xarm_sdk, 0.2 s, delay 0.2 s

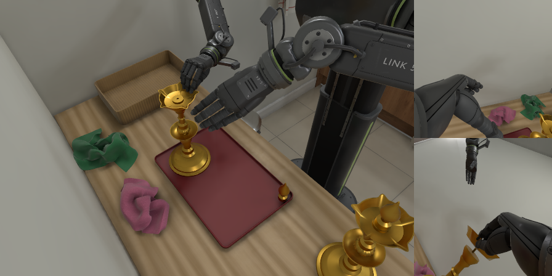R 480 -177 1137, 76 26 -59, 51 33 80, 0, tips 14 36 104, 18 47 106, 3 42 105, -10 41 102, -21 41 91. L 573 81 1320, 6 -64 -77, -100 -9 0, 81, tips 13 10 103, 18 -89 104, 3 -90 105, -11 -90 102, -24 -88 86. Base. Camera 815 431 1696, -34 -57 -75, -80 59 -8
right.set_servo_cartesian([480.2, -176.8, 1136.5, 126.6, 6.9, 114.0])
right.set_gripper_position(0)
right.move_thumb(13.5, 35.7, 103.8)
right.move_index(17.8, 46.5, 106.3)
right.move_middle(3.4, 41.7, 105.1)
right.move_ring(-10.1, 41.2, 102.2)
right.move_little(-21.5, 40.7, 91.0)
left.set_servo_cartesian([572.6, 80.8, 1319.8, -179.9, -40.1, -84.9])
left.set_gripper_position(850)
left.move_thumb(12.7, 10.4, 103.3)
left.move_index(17.7, -89.0, 104.3)
left.move_middle(3.3, -89.5, 105.3)
left.move_ring(-10.5, -90.1, 102.1)
left.move_little(-23.6, -87.9, 85.7)
base.move(0.0, 0.0, 0.0)

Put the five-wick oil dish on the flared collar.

right.set_servo_cartesian([479.7, -177.4, 1122.6, 126.4, 5.9, 113.9])
right.set_gripper_position(3)
right.move_thumb(9.1, 66.9, 84.7)
right.move_index(15.3, 21.0, 92.4)
right.move_middle(3.8, 36.7, 102.6)
right.move_ring(-9.8, 36.5, 100.1)
right.move_little(-22.5, 40.7, 91.0)
left.set_servo_cartesian([572.6, 81.0, 1319.8, -179.9, -40.1, -84.9])
left.move_thumb(12.6, 10.3, 103.3)
base.move(-0.1, 0.0, 0.0)
